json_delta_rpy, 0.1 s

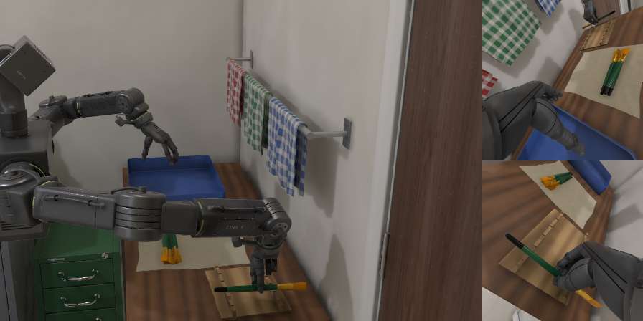R 580 -316 59, -3 -27 -96, 12 96 -27, 4, tips 13 29 105, 21 45 105, 5 46 105, -9 35 49, -18 34 45. L 430 270 182, 0 0 -100, -82 57 0, 81, tips 13 10 103, 18 -89 104, 3 -90 105, -11 -90 102, -24 -88 86. Base. Camera 205 -1436 781, 26 91 -33, 96 -27 2

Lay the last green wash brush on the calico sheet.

{"right": {"grip": 0.00}}
